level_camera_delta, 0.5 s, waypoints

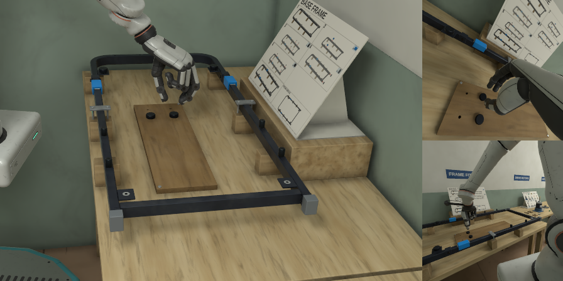R -73 681 1615, 0 100 -1, 100 0 -4, 31, tips 21 40 177, 34 93 178, 9 93 178, -14 57 94, -30 55 85. Base. Camera 764, 3 45 89, 100 -6 0

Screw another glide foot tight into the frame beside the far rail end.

R500551501500499501501t499500500l501500499 B500500500
